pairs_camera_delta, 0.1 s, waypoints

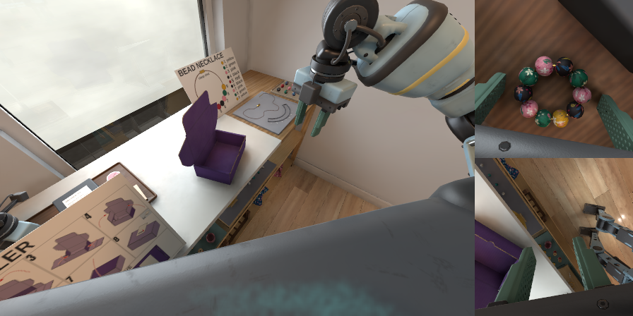R 174 -81 425, 1 66 75, 54 63 -56, 43. L -605 253 543, 2 57 82, 99 10 -9, 104. Base. Head -13 49. Camera 1420, 0 -65 -76

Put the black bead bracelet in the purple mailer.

R: position x=+0 y=+0 z=-1 | L: position x=+0 y=+0 z=+1 rotation rx=+0.0 ry=+0.2 rz=+0.5 grip=-40 | base forward=+0 left=+0 turn_left=+0.0 | head pan=-0.3 tilt=-0.4
